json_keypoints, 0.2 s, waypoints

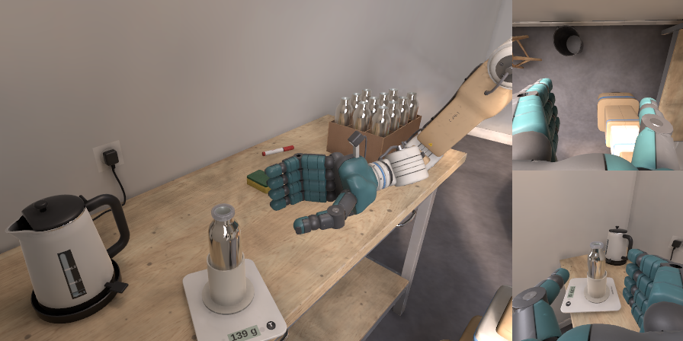R 513 -458 1116, 89 -44 -14, -45 -89 0, 109, tips 0 -69 180, 43 66 183, 14 66 183, -14 66 183, -43 66 183. L 653 242 950, 0 0 -100, 0 -100 0, 156, tips 0 97 180, 43 -93 183, 14 -93 183, -14 -93 183, -43 -93 183. Camera 967 -87 1513, -61 -63 -48, -71 70 -2
{"right": {"points": [406.9, -404.9, 1132.5, 542.0, -400.4, 1116.3, 484.6, -515.5, 1116.2], "thumb": [0.0, -68.7, 180.3], "index": [42.7, 65.7, 183.4], "middle": [14.2, 65.7, 183.4], "ring": [-14.2, 65.7, 183.4], "little": [-42.7, 65.7, 183.4]}, "left": {"points": [653.7, 241.4, 1070.0, 653.5, 153.4, 949.9, 653.3, 329.8, 950.2], "thumb": [0.0, 96.6, 180.2], "index": [42.7, -93.4, 183.4], "middle": [14.2, -93.4, 183.4], "ring": [-14.2, -93.4, 183.4], "little": [-42.7, -93.4, 183.4]}}

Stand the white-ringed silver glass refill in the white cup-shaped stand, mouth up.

{"right": {"points": [404.9, -404.4, 1132.9, 540.1, -399.6, 1116.9, 482.6, -515.2, 1116.8], "thumb": [0.0, -69.3, 180.2], "index": [42.7, 65.3, 183.3], "middle": [14.2, 65.3, 183.3], "ring": [-14.2, 65.3, 183.3], "little": [-42.7, 65.3, 183.3]}, "left": {"points": [653.4, 241.8, 1070.1, 653.3, 153.7, 950.0, 653.1, 330.1, 950.2]}}
